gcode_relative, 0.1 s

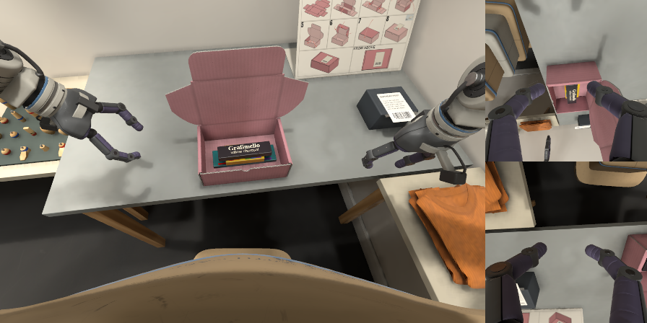R 315 -306 156, 11 0 -99, -2 100 0, 50, tips 0 -33 146, 0 33 146. L 365 235 173, 12 -46 -88, 99 12 7, 54, tips 0 36 146, 0 -35 147. Base. Head 0 60. Camera 87 0 562, 50 0 -87, 0 -100 0

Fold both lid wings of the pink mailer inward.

T1 G91 G1 X9.6 Y7.5 Z4.2 A1.5 B-2.2 C6.3 S30.5
T2 G91 G1 X14.8 Y-7.9 Z11.3 A-3.2 B-0.9 C1.2 S31.2
T2 M100 (thumb) 0.0 -3.6 0.0
T2 M100 (index) 0.0 3.4 0.0
